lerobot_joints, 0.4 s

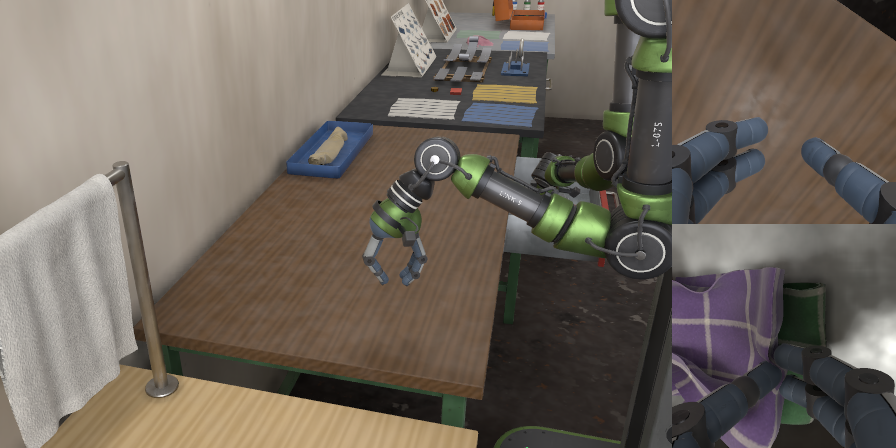R joints 64 -20 89 -52 -27 -116, 175 -540 745, 0 -25 -97, 0 97 -25, 0, tips 0 -10 145, 12 3 147, -12 3 147. L joints -5 -11 123 -19 -77 -152, 441 224 963, 0 0 -100, 91 42 0, 22, tips 0 20 145, 12 -19 146, -12 -19 147. Torso joints 723. Base. Camera 224 1233 1585, 28 -85 -45, -96 -30 -3
{"right_j1.pos": 64.0, "right_j2.pos": -19.7, "right_j3.pos": 88.9, "right_j4.pos": -51.9, "right_j5.pos": -27.1, "right_j6.pos": -115.5, "right_grip.pos": 0, "right_thumb_x.pos": 0.0, "right_thumb_y.pos": -10.4, "right_thumb_z.pos": 145.3, "right_index_x.pos": 11.5, "right_index_y.pos": 2.6, "right_index_z.pos": 146.6, "right_middle_x.pos": -11.5, "right_middle_y.pos": 3.2, "right_middle_z.pos": 146.6, "left_j1.pos": -5.0, "left_j2.pos": -10.9, "left_j3.pos": 123.5, "left_j4.pos": -19.1, "left_j5.pos": -77.1, "left_j6.pos": -151.6, "left_grip.pos": 18, "left_thumb_x.pos": 0.0, "left_thumb_y.pos": 20.2, "left_thumb_z.pos": 145.4, "left_index_x.pos": 11.5, "left_index_y.pos": -18.9, "left_index_z.pos": 146.4, "left_middle_x.pos": -11.5, "left_middle_y.pos": -19.5, "left_middle_z.pos": 146.7, "t1.pos": 723.2, "forward.pos": 0.0, "left.pos": 0.0, "turn_left.pos": 0.0}

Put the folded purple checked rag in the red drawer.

{"right_j1.pos": 61.9, "right_j2.pos": -20.7, "right_j3.pos": 86.6, "right_j4.pos": -61.6, "right_j5.pos": -26.1, "right_j6.pos": -104.8, "right_grip.pos": 0, "right_thumb_x.pos": 0.0, "right_thumb_y.pos": 0.1, "right_thumb_z.pos": 141.4, "right_index_x.pos": 11.5, "right_index_y.pos": -5.1, "right_index_z.pos": 143.6, "right_middle_x.pos": -11.5, "right_middle_y.pos": -3.7, "right_middle_z.pos": 143.7, "left_j1.pos": -5.0, "left_j2.pos": -10.9, "left_j3.pos": 123.5, "left_j4.pos": -19.1, "left_j5.pos": -77.1, "left_j6.pos": -151.6, "left_grip.pos": 18, "left_thumb_x.pos": 0.0, "left_thumb_y.pos": 20.0, "left_thumb_z.pos": 145.4, "left_index_x.pos": 11.5, "left_index_y.pos": -19.3, "left_index_z.pos": 146.7, "left_middle_x.pos": -11.5, "left_middle_y.pos": -20.0, "left_middle_z.pos": 146.9, "t1.pos": 723.2, "forward.pos": 0.0, "left.pos": -0.1, "turn_left.pos": 0.0}
